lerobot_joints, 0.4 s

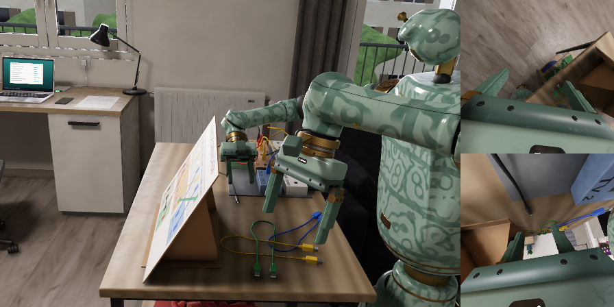R joints 75 48 -72 79 146 -82 124, 541 -183 68, -8 76 -64, -99 -11 -1, 56. L joints 138 59 -116 109 -120 108 -134, 503 344 237, 20 15 -97, 57 -82 -1, 110. Torso joints 268. Base. Camera 662 932 582, -7 -93 -36, -100 5 6
{"right_j1.pos": 74.5, "right_j2.pos": 48.4, "right_j3.pos": -72.2, "right_j4.pos": 79.5, "right_j5.pos": 146.4, "right_j6.pos": -81.9, "right_j7.pos": 124.0, "right_grip.pos": 51, "left_j1.pos": 137.6, "left_j2.pos": 59.3, "left_j3.pos": -116.1, "left_j4.pos": 108.6, "left_j5.pos": -119.8, "left_j6.pos": 107.6, "left_j7.pos": -134.1, "left_grip.pos": 100, "t1.pos": 268.4, "forward.pos": 0.0, "left.pos": 0.0, "turn_left.pos": 0.0}

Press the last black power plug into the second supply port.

{"right_j1.pos": 73.5, "right_j2.pos": 47.4, "right_j3.pos": -72.0, "right_j4.pos": 78.0, "right_j5.pos": 146.3, "right_j6.pos": -81.4, "right_j7.pos": 122.6, "right_grip.pos": 51, "left_j1.pos": 137.5, "left_j2.pos": 59.2, "left_j3.pos": -116.1, "left_j4.pos": 108.6, "left_j5.pos": -119.8, "left_j6.pos": 107.6, "left_j7.pos": -134.1, "left_grip.pos": 100, "t1.pos": 268.4, "forward.pos": 0.0, "left.pos": -0.1, "turn_left.pos": 0.0}
